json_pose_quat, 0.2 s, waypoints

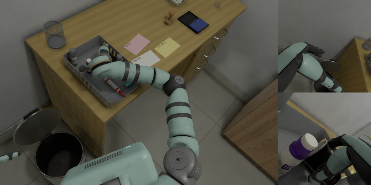R 717 -379 790, 20 -27 -94, 63 -70 34, 74, tips 12 -4 105, 18 83 106, 3 82 106. L 539 116 984, 18 -80 -58, -85 -42 32, 81, tips 13 10 103, 18 -89 104, 3 -89 105. Camera 241 57 1583, 27 -46 -85, -70 -69 15
{"right": {"position": [0.717, -0.379, 0.790], "rotation": [0.164, 0.922, 0.348, 0.048], "gripper": 0.074, "thumb": [0.012, -0.004, 0.105], "index": [0.018, 0.083, 0.106], "middle": [0.003, 0.082, 0.106]}, "left": {"position": [0.539, 0.116, 0.984], "rotation": [0.353, 0.790, -0.403, 0.296], "gripper": 0.081, "thumb": [0.013, 0.010, 0.103], "index": [0.018, -0.089, 0.104], "middle": [0.003, -0.089, 0.105]}}

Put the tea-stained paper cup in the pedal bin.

{"right": {"position": [0.718, -0.379, 0.788], "middle": [0.003, 0.083, 0.106]}}
